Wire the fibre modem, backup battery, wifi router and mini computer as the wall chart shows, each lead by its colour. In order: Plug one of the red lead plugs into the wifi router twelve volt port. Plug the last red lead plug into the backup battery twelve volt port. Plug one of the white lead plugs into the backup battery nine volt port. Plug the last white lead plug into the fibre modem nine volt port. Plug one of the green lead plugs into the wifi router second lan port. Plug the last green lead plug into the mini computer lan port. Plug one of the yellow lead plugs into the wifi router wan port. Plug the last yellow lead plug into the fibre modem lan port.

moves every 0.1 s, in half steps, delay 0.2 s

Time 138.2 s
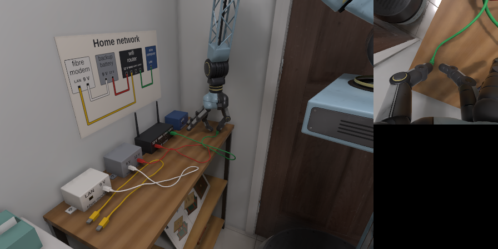C525 R529614482502600501400502501012t500482675i530624657m500517678r470625657e542437443

R509510498t500497502
R510510496
R512510495t500495503
R510510496t500494503
R507508499
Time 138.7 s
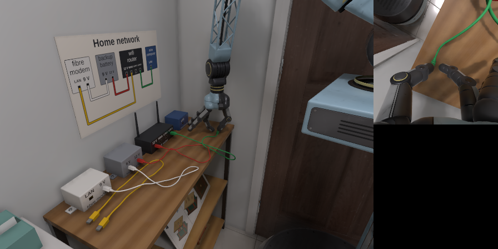C525 R530614482502600500400502501010t500484675i530624657m500517678r470625657e543437445

Rt500495502
hold
Rt500497501
hold
Rt500500501
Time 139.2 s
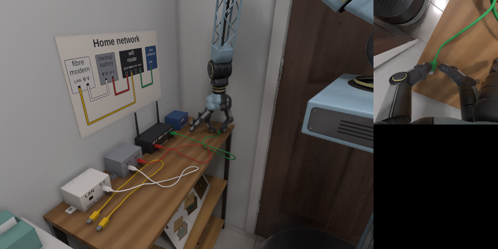C525 R532615481502600500400502501015t500479677i530624657m500517678r470625657e544437446

R500502500t500502500
Rt500503499
hold
Rt500502499
R500488500
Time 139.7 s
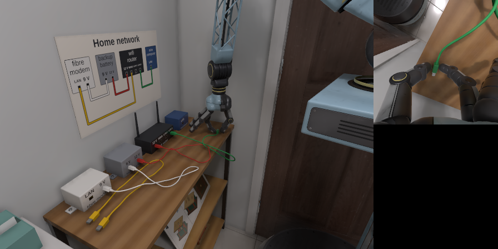C525 R532615481501600500400501501015t500479677i530624657m500517678r470625657e544437446

R504470499500502500500
R524466500500506497500
R552478500500514494500
R572494498499520490500
R581500499499522490500
